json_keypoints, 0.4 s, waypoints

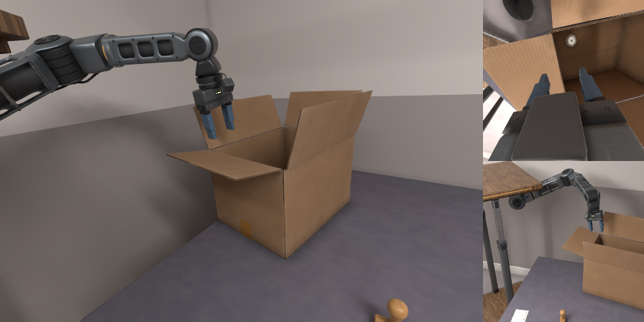R 601 -572 1086, 14 -11 -98, 60 -78 18, 60. Camera -64 -559 1219, 94 -9 -33, -12 -99 -8
{"arm": {"points": [584.2, -558.9, 1204.1, 577.4, -540.9, 1079.1, 625.2, -603.7, 1093.1]}}

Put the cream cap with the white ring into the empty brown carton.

{"arm": {"points": [475.3, -425.0, 1201.9, 473.6, -420.9, 1075.5, 520.4, -481.8, 1098.3]}}
